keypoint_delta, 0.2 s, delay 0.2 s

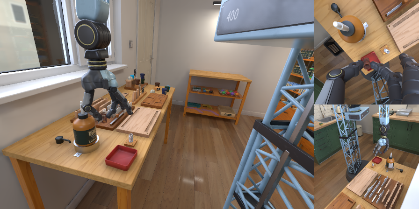R -189 263 505, 3 100 3, 78 -4 63, 14, tips 0 -19 176, 30 98 175, 0 18 178, -30 98 175. Camera 454, 3 38 93, 100 -7 0

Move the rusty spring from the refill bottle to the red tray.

R563578475511500510494501485t500511496i500500500m500484494r500500500
